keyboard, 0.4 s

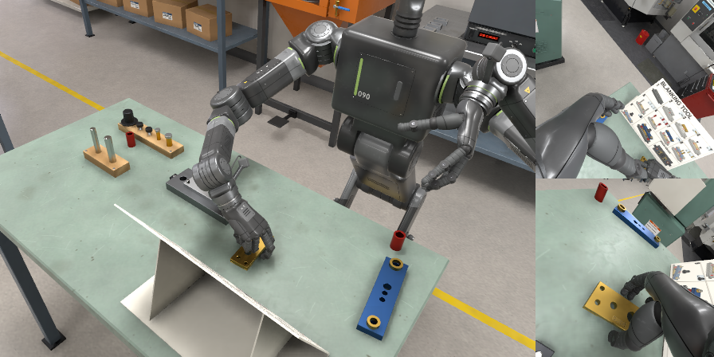R -1 802 715, 0 100 0, 85 0 -53, 61, tips 15 9 124, 24 85 126, 6 85 125, -10 41 66, -22 40 59. L 292 447 635, -88 47 -4, -25 -40 88, 96, tips 15 12 123, 21 -106 124, 4 -106 125, -13 -107 122, -28 -104 102. Base. Camera 816, 3 63 77, 100 -5 0

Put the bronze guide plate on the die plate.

R> x12 thumb 0 7 0 index 0 -6 0 middle 0 -7 0
